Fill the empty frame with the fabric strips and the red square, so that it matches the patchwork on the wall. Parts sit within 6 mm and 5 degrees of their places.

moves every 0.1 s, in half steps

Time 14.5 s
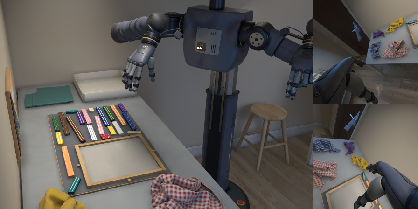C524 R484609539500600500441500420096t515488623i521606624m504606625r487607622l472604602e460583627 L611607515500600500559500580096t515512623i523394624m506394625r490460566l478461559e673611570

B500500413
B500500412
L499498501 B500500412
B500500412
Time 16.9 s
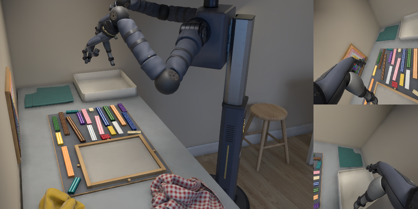C524 R432609723500600500408500538096t515488623i521606624m504606625r487607622l472604602e512583768 L440607595500600500592500462096t515512623i523394624m506394625r490460566l478461559e507611547

R499498499 B500500468
L501498499 B500500473
B500500478
R501500499 B500500483
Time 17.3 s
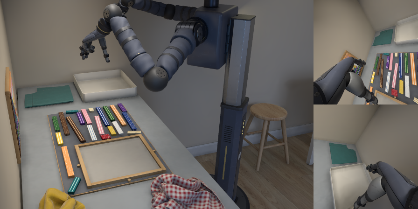C524 R437609735500600500411500546096t515488623i521606624m504606625r487607622l472604602e521583772 L434606606500600500589500454096t515512623i523394624m506394625r490460566l478461559e498611553

R500500497 L500500497 B500500489
B500500494
hold
hold
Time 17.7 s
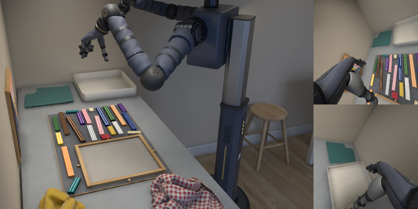C524 R439609738500600500412500548096t515488623i521606624m504606625r487607622l472604602e523583774 L433607609500600500588500452096t515512623i523394624m506394625r490460566l478461559e495612555

hold
R500496500 L494516503t500493501i500511501m500508500
R501492501 L487536506t500488501i500515501m500512500
R500488500 L478560509t500488501i500513500m500512500
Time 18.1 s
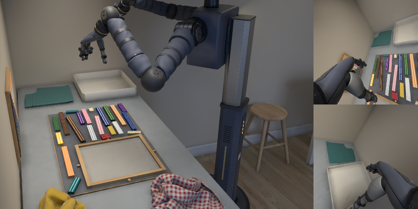C524 R439608738500600500412500548096t515488623i521606624m504606625r487607622l472604602e523582773 L432610610500600500588500452087t515505624i523405626m506401625r490460566l478461559e496613556

R500486500 L471576510500498500500t500488500i501511500m500512500
R500484500 L468586513500492500500t500487500i501512500m500512500
R500484500 L468588513500484500500t500488500i500512500m500512500
R500482500 L468588513501476501500t500488500i500512500m500512500
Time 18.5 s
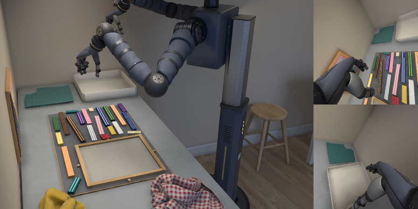C524 R439605738500600500412500548096t515488623i521606624m504606625r487607622l472604602e523581773 L425628612501600500590499457056t515489624i524421625m506417625r490460566l478461559e499619557

R500482500 L467588514500470503500t500489500i500512500m500512500
R500482500 L467590514499468501500t500490500i500505500m500511500
R500482500 L467588514501468501500t500492500i500504500m500505500
R500482500 L467588514501468501500t500497500m500504500
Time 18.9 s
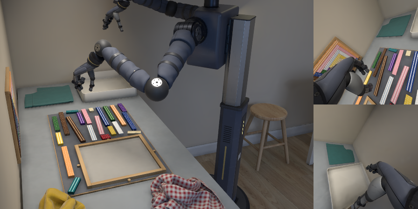C524 R439601738500600500412500548096t515488623i521606624m504606625r487607622l472604602e522578772 L418647615501600500598499478032t515477624i524430625m506430625r490460566l478461559e500625560

R503482500 L467588514501468501500t500501500i500501500m500501500
R503484500 L465588512499468501500t500495499i499504499m500505499r500500499
R500484500 L465588512499468501500t500498500i500501500m500501500r499500500
R499488501 L467588514500468503500t500495499i500502499m500502499r500500499
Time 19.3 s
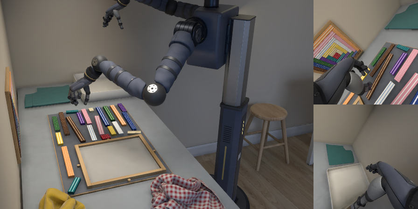C524 R439598738500600500412500548096t515488623i521606624m504606625r487607622l472604602e522576772 L411666617501600500600499501025t515474624i523434625m506434625r490460566l478461559e497634568

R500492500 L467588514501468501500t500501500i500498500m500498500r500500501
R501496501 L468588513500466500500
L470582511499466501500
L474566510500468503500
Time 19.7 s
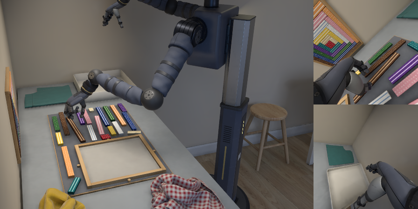C524 R439597738500600500412500548096t515488623i521606624m504606625r487607622l472604602e522575772 L404685620501600500597499525027t515474624i523432625m506432625r490460566l478461559e495644581

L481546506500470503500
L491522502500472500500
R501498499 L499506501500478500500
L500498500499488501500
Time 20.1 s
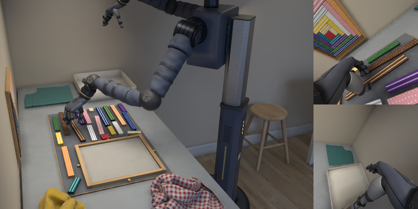C524 R439597738500600500412500548096t515488623i521606624m504606625r487607622l472604602e522575772 L402691621500600500590499543027t515474624i523432625m506432625r490460567l478461559e494648590

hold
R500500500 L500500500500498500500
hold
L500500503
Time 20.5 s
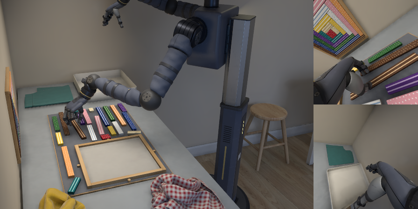C524 R439596738500600500412500548096t515488623i521606624m504606625r487607622l472604602e522575772 L402691621500600500589500546027t515474624i523432625m506432625r490460567l478461559e494648590

L498506515
L499514528
L497518535
L497518532
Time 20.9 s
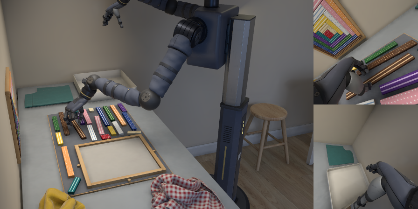C524 R439597738500600500412500548096t515488623i521606624m504606625r487607622l472604602e522575772 L401693626500600500589500546027t515474624i523432625m506432625r490460567l478461559e493649594

L498520521
L501524507
L500520500
L501512499
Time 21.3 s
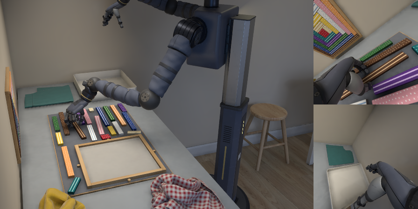C524 R439597738500600500412500548096t515488623i521606624m504606625r487607622l472604602e522575772 L401698628500600500589500546027t515474624i523432625m506432625r490460567l478461559e492651597

L500504500
hold
hold
Lt500497500i500503500m500503500
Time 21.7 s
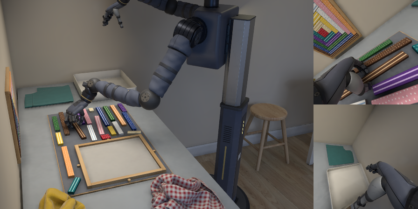C524 R439597738500600500412500548096t515488623i521606624m504606625r487607622l472604602e522575772 L401698628500600500589500546027t515474624i523432625m506432625r490460567l478461559e493651597

Lt500496500m500504500
Lt500496500i500504500m500504500
Lt500496500i500504500m500504500
Lt500501500i500499500m501500500
Lt500498500i500499500m500500499r500500498l501500499
L500498500l501500498
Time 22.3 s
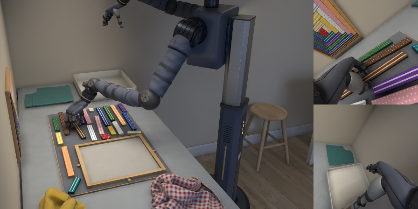C524 R439597738500600500412500548096t515488623i521606624m504606625r487607622l472604602e522575772 L401698628500600500589500546022t515472624i524434625m506435625r490460566l479461559e493651597

L500486500t500496499i500502500m500502500r500500497
L503472497501500499500t500497499r500499498
L516464488503500494500r500499498l500500499e500488473
L535466473503502489500
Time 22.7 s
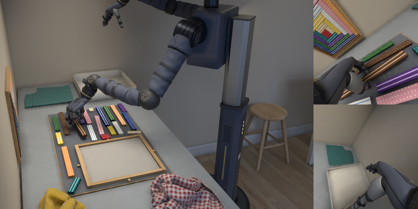C524 R439597738500600500412500548096t515488623i521606624m504606625r487607622l472604602e522575772 L403693627503600501589497545021t515471624i524435626m506435626r490459563l479461557e492649595

L559470455505504482500
L577474442505506476500
L584484435507508475500
L588494434507508475500
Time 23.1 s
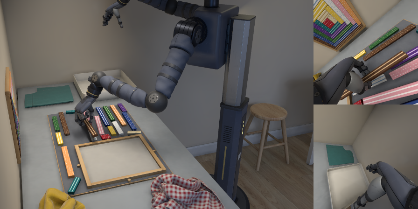C524 R439597738500600500412500548096t515488623i521606624m504606625r487607622l472604602e522575772 L420688614519598505589481541021t515471624i524435626m506435626r490459563l479461557e500646581

L591500434504506475500
L590502432504506475500
L590502432504506478500
L591500434504504483500
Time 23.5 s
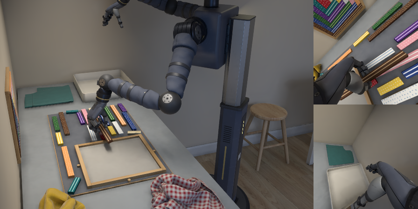C524 R439597738500600500412500548096t515488623i521606624m504606625r487607622l472604602e522575772 L440688600534594507587466536021t515471624i524435626m506435626r490459563l479461557e513642568

L594500434502502490500
L594500434
L594500434500500497500
L591500434
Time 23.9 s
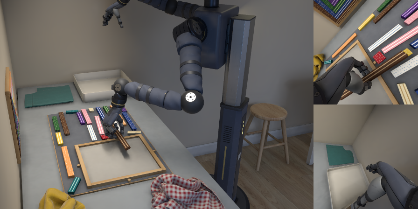C524 R439596738500600500412500548096t515488623i521606624m504606625r487607622l472604602e522575772 L460688586537593508586463535021t515471624i524435626m506435626r490459563l479461557e535637560

L591502434
L592502435e608462494
L592502435e608472513
L587502438e604500544
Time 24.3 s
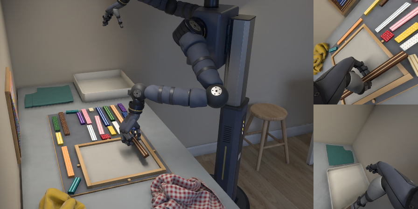C524 R439597738500600500412500548096t515488623i521606624m504606625r487607622l472604602e522575772 L479689572537592508586463535021t515471624i524435626m506435626r490459563l479461557e558631560

L569502451e579516555
L548502467e552516545
L525502483e524510524
hold
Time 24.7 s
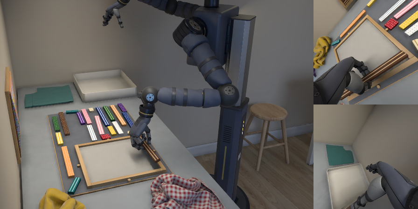C524 R439597738500600500412500548096t515488623i521606624m504606625r487607622l472604602e522575772 L488689566537592508586463535021t515471624i524435626m506435626r490459563l479461557e571634569

hold
hold
hold
hold
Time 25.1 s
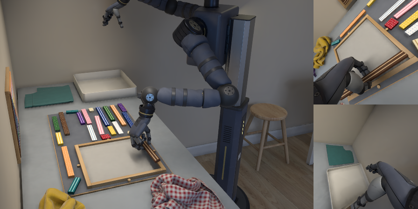C524 R439596738500600500412500548096t515488623i521606624m504606625r487607622l472604602e522575772 L488689566538592508586462535021t515471624i524435626m506435626r490459563l479461557e571634569

hold
L499500501
hold
hold
hold
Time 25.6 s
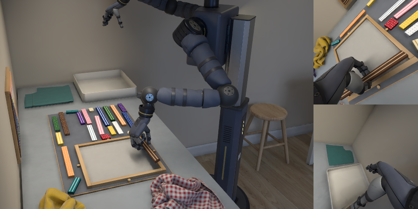C524 R439597738500600500412500548096t515488623i521606624m504606625r487607622l472604602e522575772 L488689566538592508586462535021t515471624i524435626m506435626r490459563l479461557e571634569

L501510501497502500500
L503518500
L501522499
L500518500
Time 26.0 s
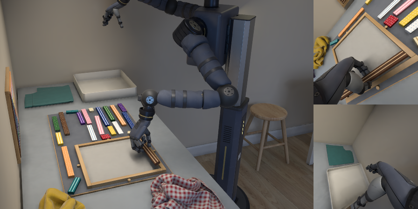C524 R439597738500600500412500548096t515488623i521606624m504606625r487607622l472604602e522575772 L488693566538592506586463535021t515471624i524435626m506435626r490459563l479461557e571635570

L498512504
L497504508
L497504506503500503500
L499506501507500505500
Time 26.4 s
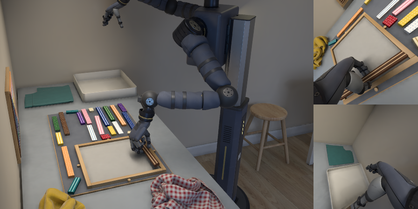C524 R439597738500600500412500548096t515488623i521606624m504606625r487607622l472604602e522575772 L487694567537593508586463535021t515471624i524435626m506435626r490459563l479461557e571635571

L501508499508500503500t502497500i500501500m500502499
L501506499508500503500t501498500
L500502500t500499500i500501500m500501500
L501498501t499500500i500499500m500499500
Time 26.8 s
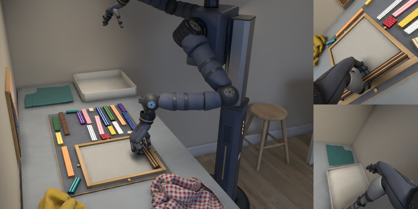C524 R439596738500600500412500548096t515488623i521606624m504606625r487607622l472604602e522575772 L487695567535593512587463533022t515472625i524435626m506435626r490459563l479461557e572635572

Lt500502500i500498500m500498500
L500498500t500503500i500497500m500497500
Lt500504500i500496500m500495500
Lr500500502l500500501
